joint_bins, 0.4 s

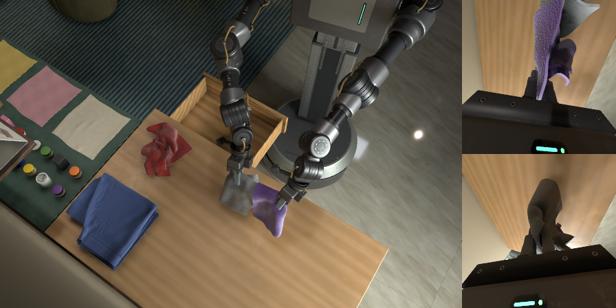R joints 81 11 -84 48 -62 -18 32, 754 -137 1031, 42 11 -90, -91 6 -41, 11. L joints 85 -14 -143 13 -33 39 46, 786 34 1033, 36 -25 -90, -87 25 -42, 9. Torso joints 877. Base. Camera 1339 120 2482, -41 -20 -89, -38 92 -3

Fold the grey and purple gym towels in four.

148 126 63 140 153 169 168 15 127 128 125 128 131 129 131 12 130 128 128 128
